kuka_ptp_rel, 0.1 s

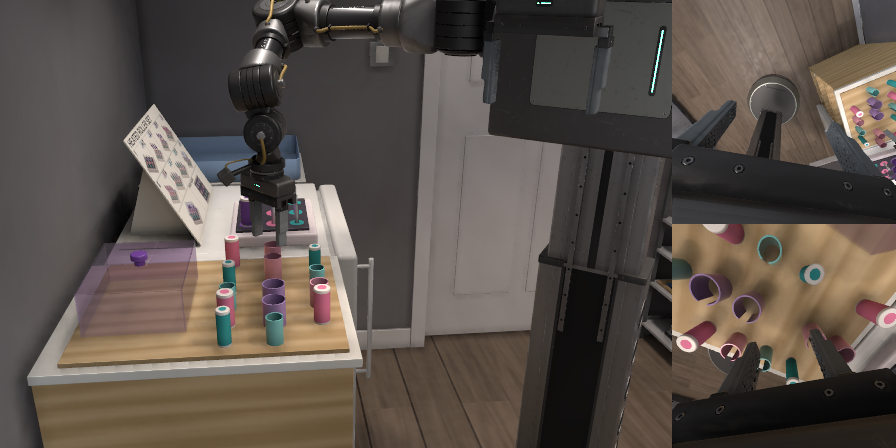R joints 91 87 -117 117 -67 -11 130, 306 -539 136, 0 -1 -100, -21 -98 1, 62. L joints 146 -5 -126 97 -41 50 -163, 457 -7 480, 0 0 -100, 0 -100 0, 110. Torso joints 893. Base. Camera 1235 196 622, -79 -49 -37, -53 85 0

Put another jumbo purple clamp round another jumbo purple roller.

R: PTP_REL {A1 -1.16, A2 -2.78, A3 0.04, A4 -0.80, A5 1.09, A6 -0.31, A7 1.85}
